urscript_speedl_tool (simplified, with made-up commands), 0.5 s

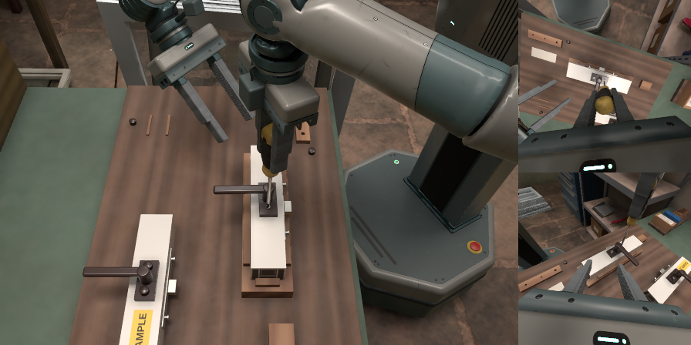R -31 609 555, 56 67 -49, -65 0 -76, 60. L 31 532 427, 0 100 0, 44 0 -90, 33. Base. Camera 790, 2 80 59, 100 -2 0

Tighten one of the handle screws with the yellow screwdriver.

right: speedl(in_tool([0.000, 0.000, 0.000, 0.00, 0.00, 0.00]), a=5)
right: rq_move(135)
left: speedl(in_tool([0.001, -0.001, -0.005, 0.00, 0.01, -1.70]), a=5)
left: rq_move(210)
set_base([0.000, 0.000, 0.000])
